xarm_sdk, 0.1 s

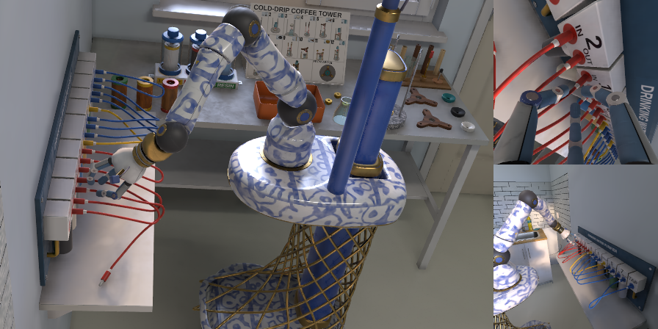R 587 246 211, 66 -16 -73, 36 -79 50, 25, tips 0 -21 147, 15 9 147, -21 11 148. Base. Camera 508 1519 1253, -17 -79 -59, -98 11 14
arm.set_servo_cartesian([587.0, 246.1, 210.6, 145.5, -27.7, 42.2])
arm.set_gripper_position(152)
arm.move_thumb(0.0, -20.6, 147.2)
arm.move_index(15.1, 9.2, 146.8)
arm.move_middle(-21.1, 11.2, 148.2)
base.move(0.0, 0.0, 0.0)

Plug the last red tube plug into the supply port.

arm.set_servo_cartesian([555.4, 288.7, 218.8, 151.8, -15.1, 37.4])
arm.set_gripper_position(136)
arm.move_thumb(0.0, -19.7, 146.8)
arm.move_index(15.9, 9.4, 146.2)
arm.move_middle(-17.4, 9.7, 147.1)
base.move(0.2, 0.0, 0.0)
